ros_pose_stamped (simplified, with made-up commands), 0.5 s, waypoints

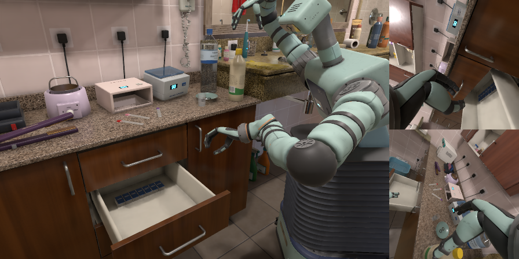R 457 -127 646, 0 0 -100, 100 0 0, 81, tips 13 -10 103, 18 89 104, 3 90 105. L 573 143 262, 58 10 -81, -75 46 -48, 22, tips 12 -22 104, 17 -56 106, 4 -57 105. Camera 561 899 673, 9 -91 -41, -100 -10 -1
right_pose: {position: {x: 0.4571, y: -0.1271, z: 0.6459}, orientation: {x: -0.707, y: -0.707, z: 0.002, w: 0.000}}
right_gripper: {position: 0.0806}
right_thumb: {thumb_x: 0.0126, thumb_y: -0.0103, thumb_z: 0.1033}
right_index: {index_x: 0.0178, index_y: 0.0890, index_z: 0.1043}
right_middle: {middle_x: 0.0034, middle_y: 0.0896, middle_z: 0.1053}
left_pose: {position: {x: 0.5734, y: 0.1430, z: 0.2621}, orientation: {x: -0.507, y: 0.804, z: -0.120, w: 0.285}}
left_gripper: {position: 0.0218}
left_thumb: {thumb_x: 0.0123, thumb_y: -0.0222, thumb_z: 0.1039}
left_index: {index_x: 0.0175, index_y: -0.0565, index_z: 0.1056}
left_middle: {middle_x: 0.0039, middle_y: -0.0567, middle_z: 0.1052}

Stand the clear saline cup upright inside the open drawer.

right_pose: {position: {x: 0.4567, y: -0.1277, z: 0.6460}, orientation: {x: -0.707, y: -0.707, z: 0.001, w: 0.000}}
left_pose: {position: {x: 0.5980, y: -0.0086, z: 0.3686}, orientation: {x: -0.451, y: 0.875, z: -0.060, w: 0.164}}
left_gripper: {position: 0.0221}
left_thumb: {thumb_x: 0.0122, thumb_y: -0.0216, thumb_z: 0.1047}
